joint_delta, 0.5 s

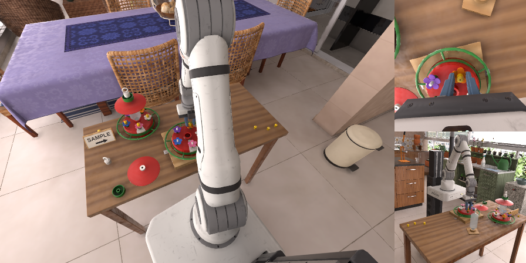R joints 19 28 121 0 30 -3, 484 -145 98, 1 0 -100, -27 -96 0, 25. Torso joints 476. Base. Head -31 52. Camera -11 111 740, 53 -32 -79, -51 -86 0

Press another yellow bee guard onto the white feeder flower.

R508474499500527492500 B500500500 E501500
